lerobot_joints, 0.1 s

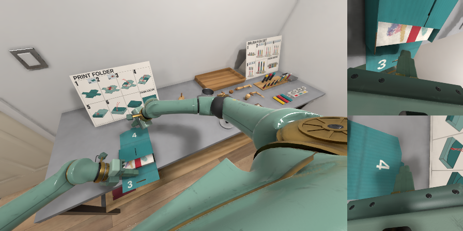R joints 60 30 -76 84 67 -47 143, 575 -61 50, 44 49 -75, 84 9 54, 0. L joints 58 38 -89 102 -97 53 -158, 337 26 27, -25 -68 -69, -7 -70 71, 0. Torso joints 348. Base. Camera 128 -42 581, 55 -35 -76, -54 -84 0
{"right_j1.pos": 59.9, "right_j2.pos": 30.0, "right_j3.pos": -76.2, "right_j4.pos": 84.3, "right_j5.pos": 67.3, "right_j6.pos": -47.3, "right_j7.pos": 143.5, "right_grip.pos": 0, "left_j1.pos": 57.8, "left_j2.pos": 38.2, "left_j3.pos": -89.1, "left_j4.pos": 101.8, "left_j5.pos": -96.6, "left_j6.pos": 53.2, "left_j7.pos": -158.3, "left_grip.pos": 0, "t1.pos": 348.1, "forward.pos": 0.0, "left.pos": 0.0, "turn_left.pos": 0.0}

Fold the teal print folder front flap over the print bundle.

{"right_j1.pos": 58.4, "right_j2.pos": 27.6, "right_j3.pos": -74.1, "right_j4.pos": 77.9, "right_j5.pos": 70.9, "right_j6.pos": -42.3, "right_j7.pos": 142.4, "right_grip.pos": 0, "left_j1.pos": 57.8, "left_j2.pos": 38.2, "left_j3.pos": -89.1, "left_j4.pos": 101.8, "left_j5.pos": -96.6, "left_j6.pos": 53.2, "left_j7.pos": -158.3, "left_grip.pos": 0, "t1.pos": 348.1, "forward.pos": 0.1, "left.pos": -0.1, "turn_left.pos": 0.0}
